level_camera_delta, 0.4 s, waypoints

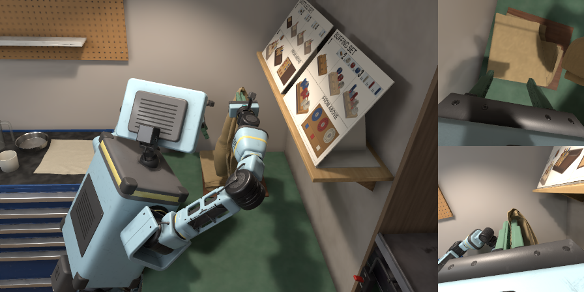R 113 691 1393, -12 -9 99, 99 -1 12, 5. L -22 1023 1640, 38 92 7, 12 3 -99, 70. Base. Camera 1241, 2 56 83, 100 -4 0

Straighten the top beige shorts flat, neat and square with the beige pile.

R505487459504497502495 L500500500 B500500500
